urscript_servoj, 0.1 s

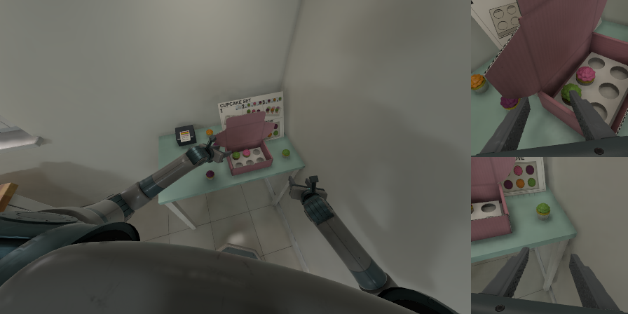R joints -2 32 -34 126 -10 -68 -133, 530 -217 137, 77 2 -64, 2 -100 0, 69. L joints 16 33 -38 108 15 -55 -151, 646 188 125, 70 -23 -67, -31 -95 0, 67. Torso joints 930. Base. Head 11 54. Camera 125 15 825, 57 12 -81, 20 -98 0
servoj([-0.0269, 0.5565, -0.5954, 2.1964, -0.1722, -1.1815, -2.3148]) # right
rq_move(118) # right
servoj([0.2799, 0.5777, -0.6619, 1.8783, 0.2611, -0.9548, -2.6438]) # left
rq_move(121) # left
set_torso([0.930])
set_base([0.000, 0.000, 0.0000])
set_head([0.2005, 0.9505])

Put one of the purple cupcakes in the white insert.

servoj([-0.0257, 0.5558, -0.5956, 2.1948, -0.1718, -1.1822, -2.3151]) # right
servoj([0.3801, 0.8116, -0.8243, 1.7705, 0.5363, -0.6533, -2.7473]) # left
rq_move(115) # left
set_base([0.000, 0.000, -0.0003])
set_head([0.1984, 0.9506])
